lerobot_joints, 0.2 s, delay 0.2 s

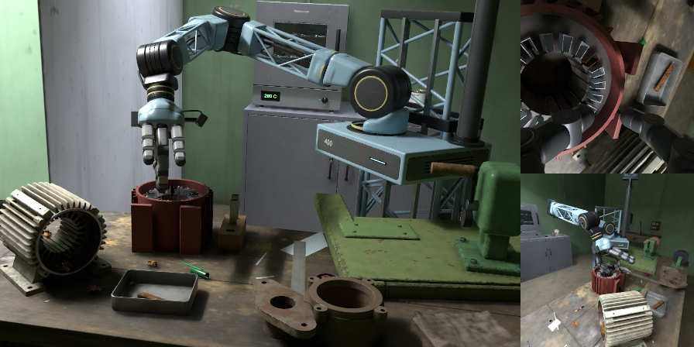R joints 62 74 87 114 -63 54 -28, 689 51 150, 15 48 -86, 25 83 51, 27, tips 0 -26 176, 30 122 159, 0 24 178, -30 125 157. Torso joints 475. Camera 1069 1129 505, -48 -83 -28, -87 49 5
{"j1.pos": 62.4, "j2.pos": 74.2, "j3.pos": 87.3, "j4.pos": 113.9, "j5.pos": -62.8, "j6.pos": 53.6, "j7.pos": -28.3, "grip.pos": 18, "thumb_x.pos": 0.0, "thumb_y.pos": -26.1, "thumb_z.pos": 175.5, "index_x.pos": 30.3, "index_y.pos": 122.1, "index_z.pos": 159.3, "middle_x.pos": 0.0, "middle_y.pos": 24.2, "middle_z.pos": 177.9, "ring_x.pos": -30.3, "ring_y.pos": 124.6, "ring_z.pos": 157.0, "t1.pos": 475.1}

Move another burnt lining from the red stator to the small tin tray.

{"j1.pos": 59.0, "j2.pos": 82.3, "j3.pos": 91.6, "j4.pos": 107.5, "j5.pos": -54.4, "j6.pos": 71.6, "j7.pos": -60.5, "grip.pos": 18, "thumb_x.pos": 0.0, "thumb_y.pos": -26.4, "thumb_z.pos": 175.1, "index_x.pos": 30.3, "index_y.pos": 125.6, "index_z.pos": 155.9, "middle_x.pos": 0.0, "middle_y.pos": 24.9, "middle_z.pos": 177.6, "ring_x.pos": -30.3, "ring_y.pos": 124.8, "ring_z.pos": 157.4, "t1.pos": 474.8}
